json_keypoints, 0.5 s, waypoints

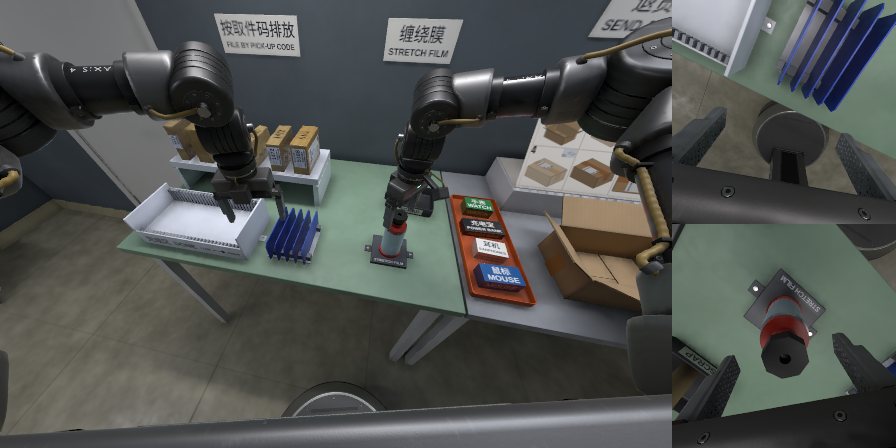R 541 -194 172, 0 0 -100, -63 77 0, 93. L 513 168 212, 0 0 -100, 0 -100 0, 110. Base. Camera 130 -4 597, 67 -3 -74, -5 -100 0
{"right": {"points": [541.3, -193.7, 291.7, 577.2, -237.5, 171.6, 505.5, -149.6, 171.7]}, "left": {"points": [513.4, 168.0, 331.9, 513.3, 103.0, 211.9, 513.3, 233.0, 211.9]}, "base": [0.0, 0.0, 0.000]}

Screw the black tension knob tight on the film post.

{"right": {"points": [511.7, -229.5, 376.4, 552.7, -279.7, 256.4, 470.9, -179.0, 256.4]}, "left": {"points": [512.9, 168.3, 332.2, 512.9, 103.2, 212.2, 512.9, 233.2, 212.1]}, "base": [-0.1, 0.0, 0.000]}
